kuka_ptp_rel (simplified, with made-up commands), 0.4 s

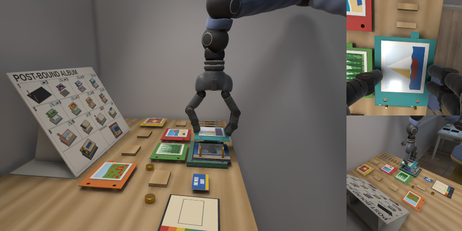R joints 127 55 -124 130 -75 13 -40, 581 -321 84, 0 0 -100, -93 -36 0, 75, tips 0 -48 175, 15 50 178, -15 50 178. Torso joints 595. Base. Camera 347 365 295, 46 -85 -23, -88 -48 -1

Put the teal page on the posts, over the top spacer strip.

PTP_REL {A1 -0.29, A2 -0.79, A3 0.26, A4 0.24, A5 -0.02, A6 0.14, A7 0.96}
GRIP(60.7)
